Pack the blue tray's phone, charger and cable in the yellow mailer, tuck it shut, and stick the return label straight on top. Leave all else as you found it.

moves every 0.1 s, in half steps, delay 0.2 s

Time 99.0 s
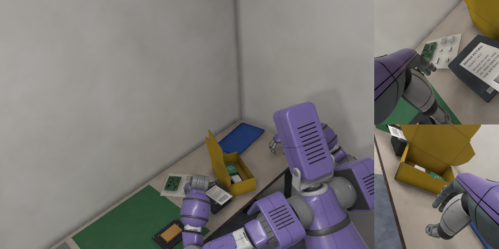C533 R578794608488599500401488505034t515522624i521571625m504571625r487572621e648789563 L471796540500600500541500409096t515512623i521394624m504394625r487393622e468784454

R400500511502478491500
R401500509502480491500
R401500509502480494500
R403500510502480494500
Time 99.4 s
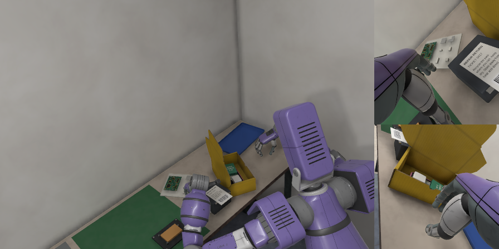C533 R560794609493600499401493492034t515522624i521571625m504571625r487572621e631784569 L471796540500600500541500409096t515512623i521394624m504394625r487393622e468784454

R413500508502482494500
R424500508502486494500
R445500508501490496500
R466500505501494498500
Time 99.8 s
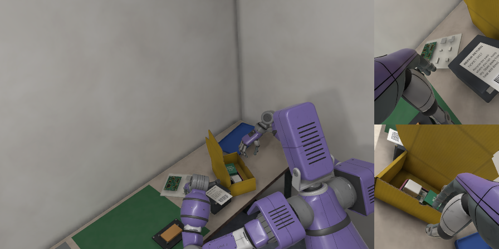C533 R541794611498600500402498478034t515522624i521571625m504571625r487572621e611774571 L471796540500600500541500409096t515512623i521394624m504394625r487393622e468784454

R483500504
hold
R500500500500500500500
hold
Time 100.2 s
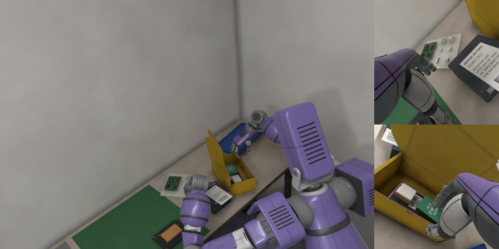C533 R533794612500600500404500473034t515522624i521571625m504571625r487572621e602767570 L471796540500600500541500409096t515512623i521394624m504394625r487393622e468784454

hold
R500504500t500502500i500497500m500497500r500498500
R500510500t500505500i500495500m500495500r500496500
R500518500i500495500m500495500r500496500
R500526500t500504500i500495500m500495500r500496500
R500534500t500504500i500495500m500495500r500496500
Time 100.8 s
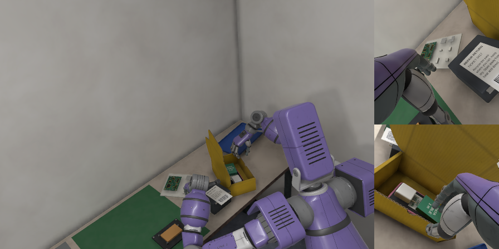C533 R533795612500600500404500473030t515524624i521569625m504569625r487570621e602767570 L471796540500600500541500409096t515512623i521394624m504394625r487393622e468784454

R502538501r500496500
R502536501t500501500i500499500m500499500r500497500
R501532498t500505499i500497499m500498499
R500522500t500501500i501500500m500500499
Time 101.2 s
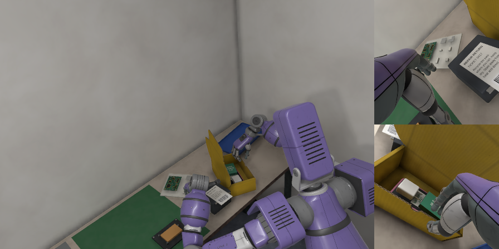C533 R533800612500600500404500473020t515529624i521563625m504563625r487566621e602770569 L471796540500600500541500409096t515512623i521394624m504394625r487393622e468784454

R500514500t500504499i500497499m500498499
R500508500t501511497i500494498m500497499
Rt502518494i499489497m500495499
Rt501514495i499492498
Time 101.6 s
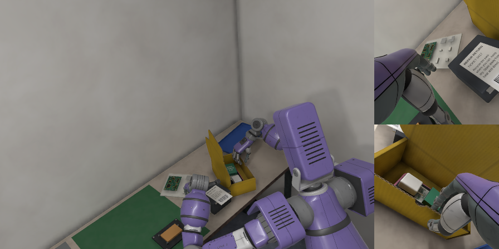C533 R533806612500600500404500473015t515532624i521561625m504562624r487563621e603773569 L471796540500600500541500409096t515512623i521394624m504394625r487393622e468784454

Rt499491503i500506502m500500501r500498500
Rm500498502r500496500
hold
Rm500496500r500496500
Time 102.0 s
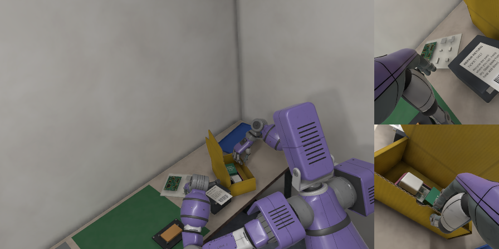C533 R533807612500600500404500473002t516541621i520556624m504558624r487563621e603773569 L471796540500600500541500409096t515512623i521394624m504394625r487393622e468784454

Rm500494500r500496500
Rt500506499i500497499m500498499r500494500
Rt501515496i500492498m500496498
Rt502522492i500488496m501495496
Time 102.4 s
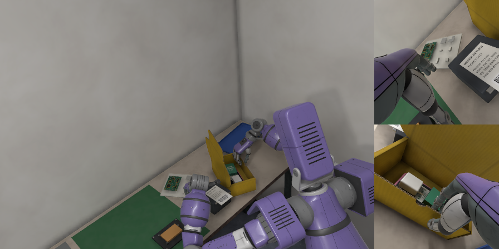C533 R533807612500600500404500473012t515532624i521562625m504555626r487558621e602773569 L471796540500600500541500409096t515512623i521394624m504394625r487393622e468784454

Rt502518493
Rt502516494i499493498m501493497r501496498
Ri499494498
Rm500492497
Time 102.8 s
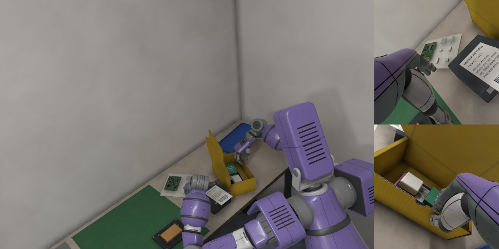C533 R533807612500600500404500473000t516541622i521554623m504554625r487555622e603773569 L471796540500600500541500409096t515512623i521394624m504394625r487393622e468784454

Rt502517493i500493497
Rm500492496
hold
R500500500500502500500
R506500500500506500500
R513500501500510500500
R523500501500518500500
R531500498500526500500
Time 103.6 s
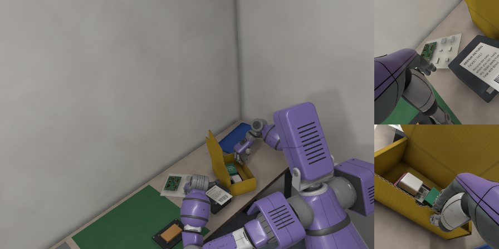C533 R533807612500600500403500474000t516541623i521554623m504554625r488554621e603774569 L471796540500600500541500409096t515512623i521394624m504394625r487393622e468784454

R538500496500532500500
R541500493500536500500
R540500490500538500500
R539500483500540500500
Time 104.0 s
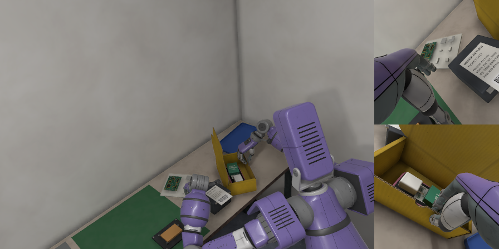C533 R539807612500600500401500489000t516541623i521554623m504554625r488555621e612781569 L471796540500600500541500409096t515512623i521394624m504394625r487393622e468784454

R536500481500538500500
R537500476499540502500
R535500475497540500500e550524485
R532500472498540499500
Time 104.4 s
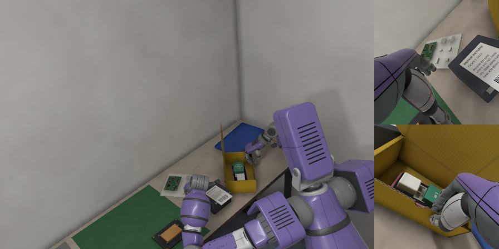C533 R547807609500600501401500516000t515540623i521553623m504554625r487555621e624789566 L471796540500600500541500409096t515512623i521394624m504394625r487393622e468784454

R526500470498540499500
R521500470500538500500i499495498
R516500469500540500500
R508500470500540500500
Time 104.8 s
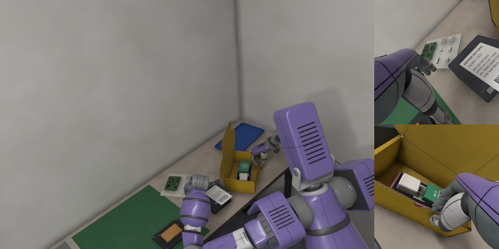C533 R553807603500600500409500542000t515540623i521553623m504554625r487556622e632794563 L471796540500600500541500409096t515512623i521394624m504394625r487393622e468784454

R502500470498540499500
R500500470498540499500
R497500470499540502500
R492500469499540502500i500497499m501491496
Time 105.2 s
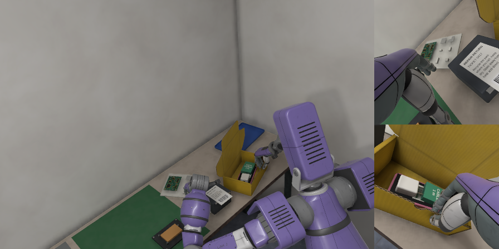C533 R555807597500600501424499565000t515540623i520553623m504554625r487557622e634798561 L471796540500600500541500409096t515512623i521394624m504394625r487393622e468784454

R490500469498540499500
R487500470498540499500
R484500470500540500500t505519492r501492497
R481502470500538500500
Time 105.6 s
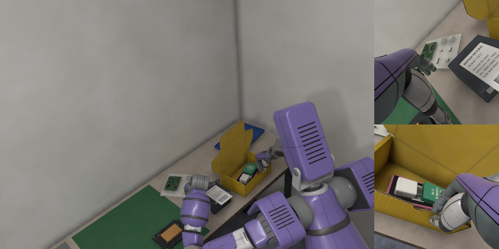C533 R554807591500600500445500584000t514539623i520552623m505555626r487558622e629801559 L471796540500600500541500409096t515512623i521394624m504394625r487393622e468784454

R480500472500534500500e457498500
R481500476498530499500e477474520
R486500482498524499500i500498499e495456533
R492502491500516500500e506454532
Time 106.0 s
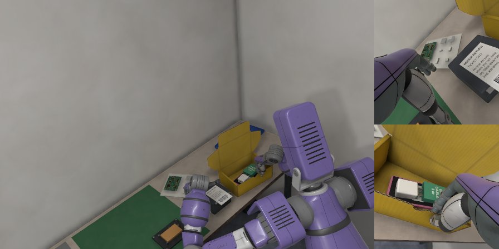C533 R552807586499600500465499594000t514539623i520552623m505555626r487558622e621802558 L471796540500600500541500409096t515512623i521394624m504394625r487393622e468784454

R497502495e506472521
Re502490507
R500502500497502500500
hold
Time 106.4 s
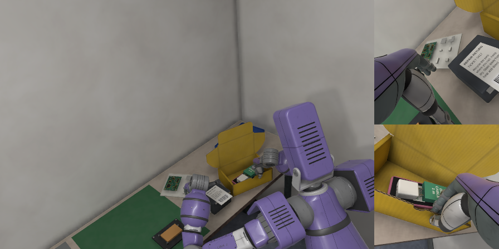C533 R549807582500600501479499598000t515539623i520552623m505554626r487558622e621794563 L471796540500600500541500409096t515512623i521394624m504394625r487393622e468784454

hold
Rt504514495i500498500m500493497r501494498
Rt501505499i500499500m500498499r500498499
Rt500499500i500501500m500501500r500501500
Rt500499500i500502500
Rt500499500i500503500m500502500r500502500
Rt500498500i500503500m500503500r500503500
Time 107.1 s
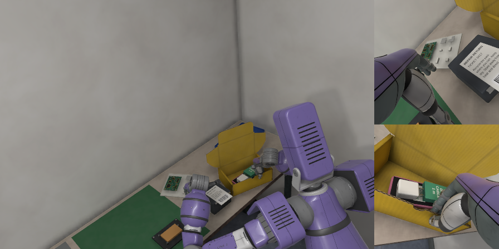C533 R549807582500600500479500598002t515538624i520553623m505555626r487558622e621794563 L471796540500600500541500409096t515512623i521394624m504394625r487393622e468784454

Rt500496500i500503500m500504500r500504500
Ri500501500
Ri500502501m500504500r500502500
Rt500498500i500503501
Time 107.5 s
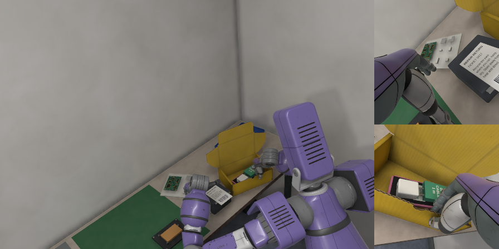C533 R549807582500600500480500598008t515535624i520556623m505559626r487562622e621794563 L471796540500600500541500409096t515512623i521394624m504394625r487393622e468784454

Ri500504501m499502499r500500499
Ri500504501
Rt500499501
hold
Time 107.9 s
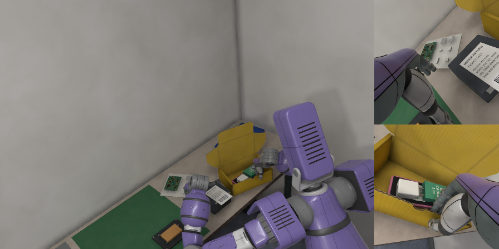C533 R549807582500600500480500598014t515533624i520560624m504562625r487563622e621794563 L471796540500600500541500409096t515512623i521394624m504394625r487393622e468784454

hold
R500486500t501498500i501503500m500502500r500502500e502480513
R500470500t501497500m500503501r500503500e504458525
R499446504502498501500t500495500i500505501m500505501r500505500e503440532
R495430509503494503500t500496500m500504500e503434532
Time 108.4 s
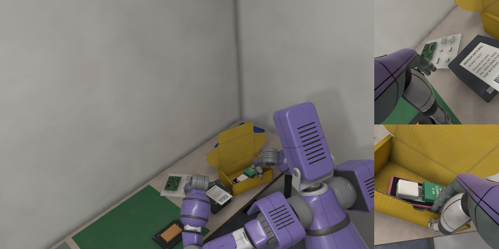C533 R549805582500600500480500598017t515531625i521563625m504563625r487564621e621793564 L471796540500600500541500409096t515512623i521394624m504394625r487393622e468784454

R491410516505488507500i500503500e506414535
R486396522506484508500e515396537
R485392526506480511500e522390530
R482392529508478512500e527394521
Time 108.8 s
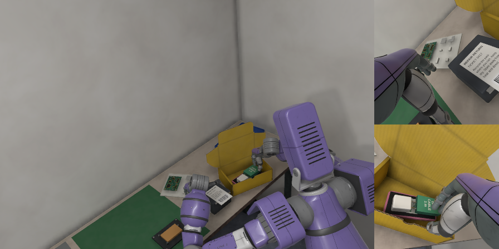C533 R547790585497600502474497597026t515527625i521567625m504567625r487568621e622779571 L471796540500600500541500409096t515512623i521394624m504394625r487393622e468784454

R481390534509476514500e522414511
R482392535509476514500e512438505
R478394540508478512500
R479404545508484507500
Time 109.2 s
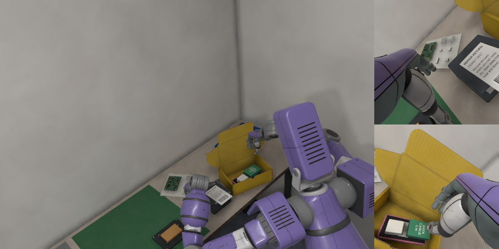C533 R543768591488599507460489591026t515526624i521568625m504568625r487568621e626758576 L471795540500600500541500409096t515512623i521394624m504394625r487393622e468784454

R474418557507494501500
R472432568505504497500
R471452576504514490500
R473466573502518486500
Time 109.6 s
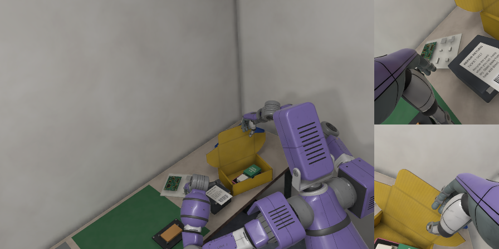C533 R538749601484598510453483587027t515526624i521568625m504568625r487568621e623748575 L471796540500600500541500409096t515512623i521394624m504394625r487393622e468784454

R480480557502516489500
R485490538502512491500
R494498519
R499498507501504498500
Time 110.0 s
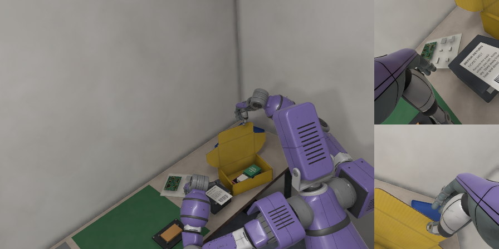C533 R534742614493599512461486591027t515526624i521568625m504568625r487568621e611738573 L471796540500600500541500409096t515512623i521394624m504394625r487393622e468784454

R502500501
hold
hold
hold
R500506500 L510500506501504498500t500495501i500505501m500506500r500506500
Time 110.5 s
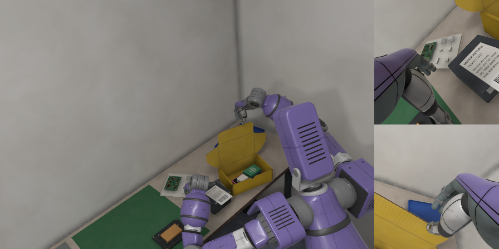C533 R534742616495599513463486592027t515526624i521568625m504568625r487568621e608737572 L471796540500600500541500409096t515512623i521394624m504394625r487393622e468784454

R498510499t500504500i500498500m500498500r500498500 L523500513503508497500t500489501i500511501m500511500r500511500
R498520499t500506500i500496500m500495500r500496500 L541500523505512494500t500489501i500512501m500512500r500512500
R500528497i500496500r500496500 L556502533507518492500t500488500i500512500m500512500r500512500
R501536498i500496500m500496500r500496500e515518508 L574502543509524489500t500488500i500511500m500512500r500512500
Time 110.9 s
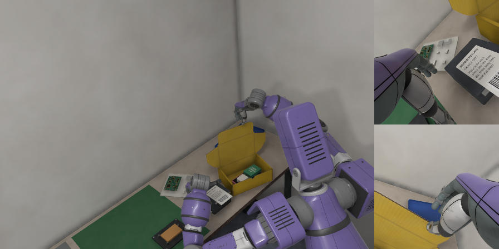C533 R533743616495599513463486592024t515528625i521567625m504567625r487567621e608737572 L474796542501600501537500407087t515504624i521403626m504402625r487401622e469785455

R501538498t500503499i500499500m500499500r500494500 L584502550512528489500t500488500i500511500m500512500r500512500
R503534497t501510497i500495499m500498499 L588502551512528489500t500487500i500511500m500512500r500512500
R501530496502500501500t500504500i500496500m500496500r500497500 L590502552512530489500t500489500i500511500m500512500r500512500
R500518497r500495500 L588502551511530488500t500490500i500512500m500512500r500512500
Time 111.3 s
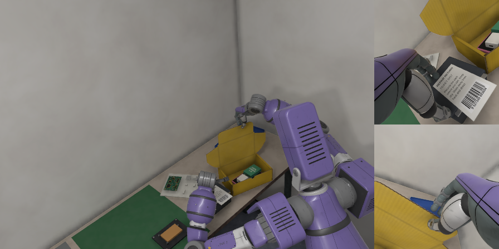C533 R534749616495599513463486592015t515533624i521563625m504562625r487562621e611741573 L487796550508600506524504403062t515492624i521415626m504415625r488414622e471790463

R498510499502500501500t499499502i500497501m500496501 L590502552512530486500t500491500i500505500m500505500r500505500
R500504500503500500500t500502500i500496500m500495500r500495500 L590502552512528486500t500498500i500505500m500505500r500504500
R500502500504500501500t500504500i500495500m500495500r500495500 L584502550511526488500t500497500r500502500
R503500497507500504500t500505500i500494500m500495500 L577508546509526489500i500503500m500502500
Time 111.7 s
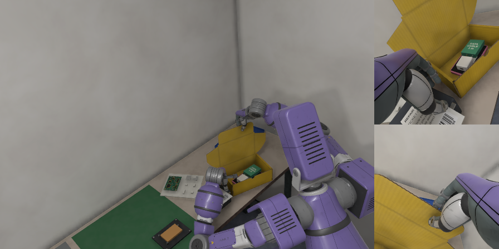C533 R534754615494599514463485592007t515537625i521558626m504558625r487556622e612744574 L508796562519597512501512401035t515478624i521428626m504428625r488428622e476795475

R504500493512500505500t500499500i500495500m500495500r500500499 L563518537509522492500t501490498i500506499m500503499
R505502488520500507500t500506498i500497499m500499499r501498499 L546530527508514494500t500498500i500501500m500501500
R506506487526500510500t501515494i499495497m500498498r501497499 L529538515504508495500i500499500m500499500
R507508483531500514500t502523491i499492496m500496497r501498499 L514540505503504497500t499504501m500499500
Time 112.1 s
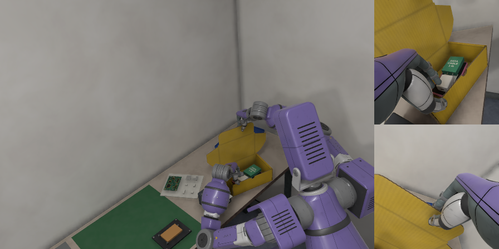C533 R534754614492597521463478590001t515537625i521553626m504553626r487554622e614746574 L523799571527595514486518403026t516473624i521433625m504432625r488430622e483800484

R507508483533502513500i499490495r500496498 L505538497m500499500
R506510484533502513500i499489495m501493497e537524503 L501530493
R505512486535500515500 L502518491
R505516488535500515500 L502508494
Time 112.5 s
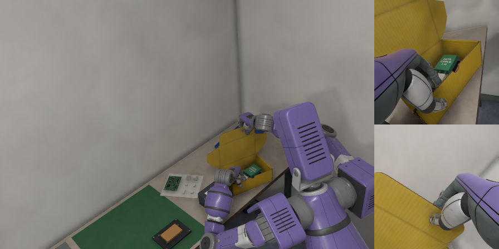C533 R535754612483589542467455583000t515541624i521553625m503554625r487555622e621751575 L526806572529594515483520403030t515476625i521431625m504431625r488430622e486804482

R504520490536500513500 L501504496
R502526494536500513500 L500502497
R501530496535500515500 L500500500
R501534496535502515500e515542495
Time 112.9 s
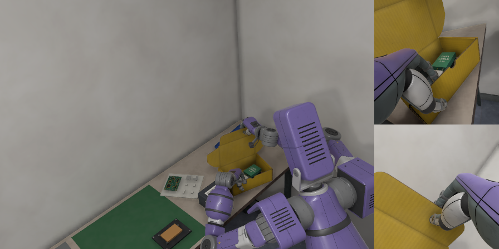C533 R536755610475576561471435570000t515541624i521554625m504554626r487556622e627757576 L526808571529594515484520404030t515476625i521431626m504431625r488430622e486805480

R501538498533502513500t503517493i499487495m500492496r502493497e511540494
R500542497533502513500e509544492
R501544496533500513500e508548491
R502542494535500515500e506546490
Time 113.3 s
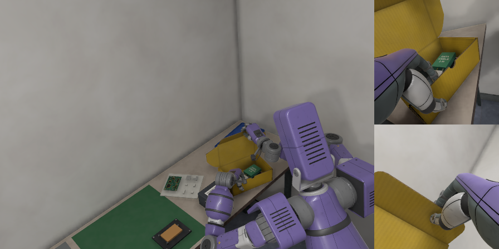C533 R536758608468552579480415548000t515542623i521555625m504555626r487556622e630764575 L526808571529594515484520403031t515476625i521430626m504431625r488430622e486805480

R502540494535500515500t502513495i500490496m501493497r500496498e502544489 Li500502499
R500538497533502513500t501505499i500497499m500498499r500499500e496540489
R500540500535502512500t500500499i500501500m500501500r500501500e492540488
R500536500532500512500t500499500i499502500m500502500r500502500e488534489
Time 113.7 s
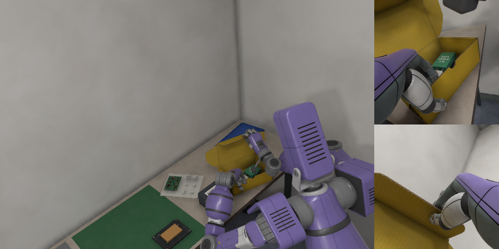C533 R537764607463527589490404525000t515541624i521554625m504555626r488555621e632773573 L526808571529594515484520403030t515476625i521430625m504431625r488430622e486805480

R500532500528500511500t500498500i500502500m500502500r500503500e487528491
R499524502519500509500t500497500i500501500m500502500r500503500 Li500501500
R497516503512500505500t500494500i500504499m500505499r500505500
R497510503507500501500t500488501i500510499m500510499r501507499
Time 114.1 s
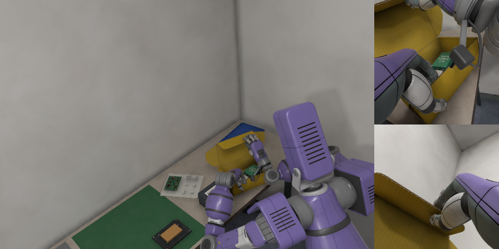C533 R537769606462505592498400505004t515540624i521559626m504559626r487559622e631779571 L526808571529594515484520403030t515476625i521431625m504431625r488430622e486805480

Rt500487500i500513498m500512498r501513499
R499504504500502500500t500490501i500511499m501511499
Rt500495500m501506499r500507499 Li501502500
R499502502
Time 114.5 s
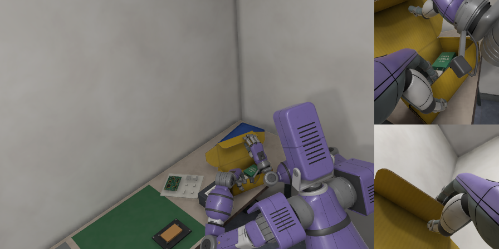C533 R537770606462500592500400500028t515528624i521571625m504571625r488571622e630781570 L526808571529594515484520403030t515476625i521431625m504431625r488430622e486805480

Ri501499500m500499500r499499499
Ri501498500m500497500r499497500 Li500501500
Ri501496500m500496500r500496500
Ri500496500m500496500r500496500
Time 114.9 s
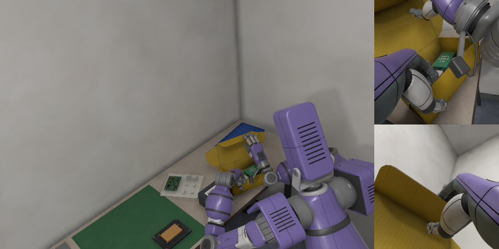C533 R537770606462500593500400500036t515525624i521575625m504575625r488576621e629781570 L526808571529594515484520403030t515476625i522431625m504431625r488430622e486805480

Ri500495500m500495500r500495500 Li499502500
Rm500495500
Ri499496500r500496500
Ri499496500m500496499r500496500
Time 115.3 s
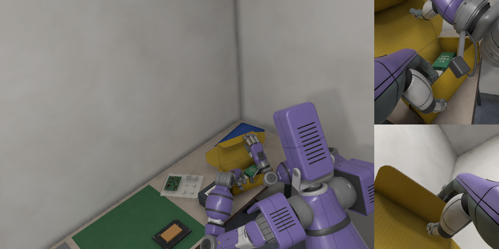C533 R537770606462500593500400500033t515525624i522572625m504572625r487573621e629781570 L526808571529594515484520403030t515476625i521431626m504431625r488430622e486805480

hold
Ri500497500
Rm499497500
hold
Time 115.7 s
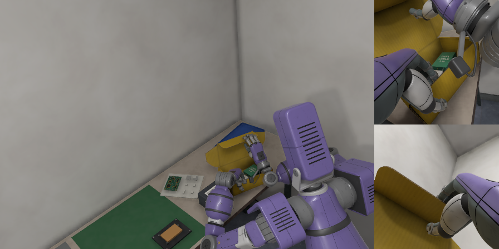C533 R537770606462500593500400500030t515525624i521569625m504570625r487570621e629781570 L526808571529594515484520403030t515476625i521431626m504431625r488430622e486805480

R500500503496500499500i500498500
R502498501491500498500 Li501501500
R502492501484500494500r501499500 L500500503
R503486500478500491500i500499500 L499500504
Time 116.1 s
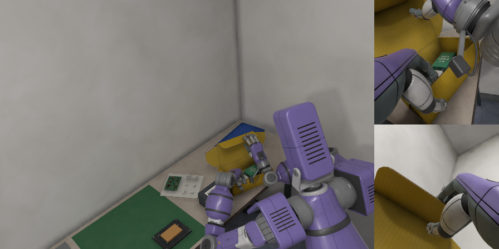C533 R537770606462501593500400501029t515525624i521569625m503569625r487569621e629781570 L526808571529594515484520403030t515476625i521431626m504431625r488430622e486805480

R503480500472500489500m501499500 L499498507i500501499
R503478500467500487500e512468511 L499494507
R501474498465500485500i501500500e508462512 L496478507i499499500
R501474498465500485500i500501500r499500500e504464511 L492464506501498498500t500501500i500497500m500499500r500499500
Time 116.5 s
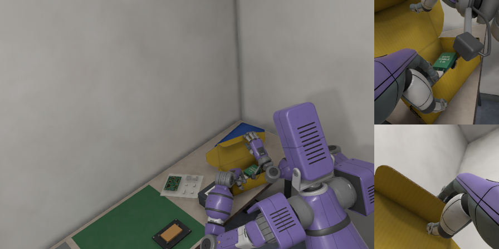C533 R537768606463516591494401515029t515525624i521568626m504568625r488569621e632779571 L526808571529594515484520403030t515476625i522432626m504431625r488430622e486805480

R503474497465500485500m500500499r499501500e501466508 L482454505504492495500t500507500i500492500m500493500r500493500
R502474494467500487500e498466509 L470454503505486491500t500512500i500487500m500487500r500488500
R502474491472500489500m500501500e493468508 L454464504509480487500t500514500i500486500m500486500r500486500
R502478489474500490500 L439478505512474484500
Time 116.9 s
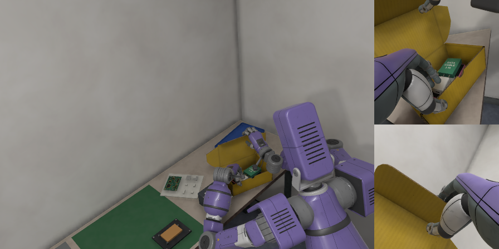C533 R538763606466545583483411541029t515525624i521569626m504568625r487569621e632771573 L524800573531594517487522403038t515479625i521427625m504427625r488426622e485803483

R506476484477500490500 L432492504515470483500
R509476481478500491500 L429498505516468482500
R514474481477500493500 L428500503514468481500
R519474482474500496500t500498500i500501500m500502500r500501500 L427500505514466481500
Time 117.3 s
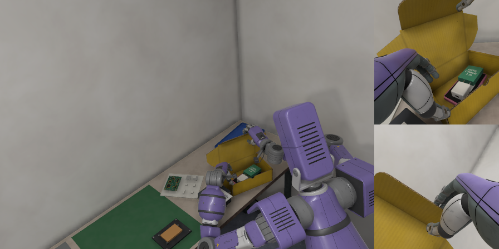C533 R539759602470561573477421556030t515525624i521569626m504569625r487570621e631765575 L512796574536588531508531405061t515491625i521415625m504415625r488414622e484804477

R532478494473500500500t500492500i500507500m500507500r500507500 L430500507516468482500
R547486510475502507500t500487500i500512500m500513500r500512500e540488497 L434500508516468482500
R566498531479504518500t500486500i500514500m500514500r500514500e575504491 L441498512516468482500
R578508547483504528500e598522480 L453494520514466481500
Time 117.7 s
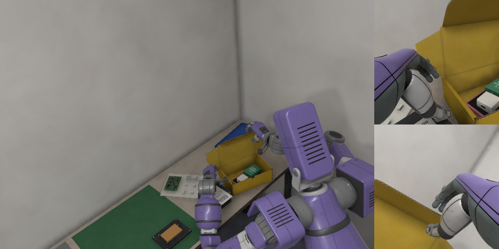C533 R544755600471574561475433570038t515521624i521573626m504573625r487574622e632761575 L497795576539578549534538414061t515491625i521415625m504415625r488414622e486808469

R585516558485504532500e610530469 L471492530514468481500
R589518562485506535500e609528460 L483490538516468482500
R585524561485506535500e601522455 L491488543516468482500
R578530560487506536500e590520452 L496484547516466482500
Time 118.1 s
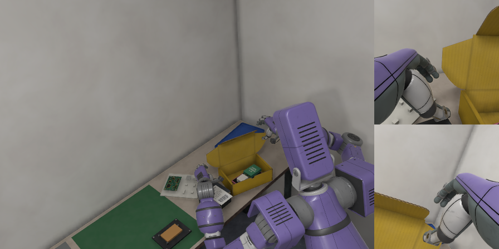C533 R559756609458574553490439578061t515509624i521585626m504585625r487585622e650764572 L488794581536567565557540428061t515491625i521415625m504415625r488414622e492813470

R557544553487506536500 L499486544513470482500
R537562546487506536500 L498488538510474485500
R509580538485506535500 L498492530509480489500
R491596532485506535500 L500494521507486492500e529506525
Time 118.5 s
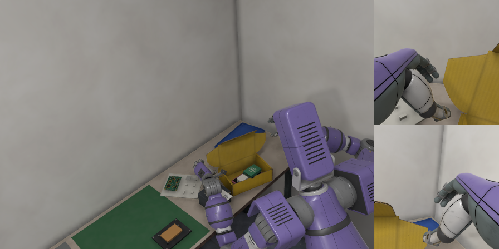C533 R573764620442567547508447584062t515509624i521585626m504585625r487586622e668769562 L487791591528556578576537447061t515491625i521415625m504415625r488414622e505819480

R479596524488504532500 L499498510504492495500e511502509
R477584520489504528500
R481564515491504522500 L500498500
R488544511495504514500e487528494
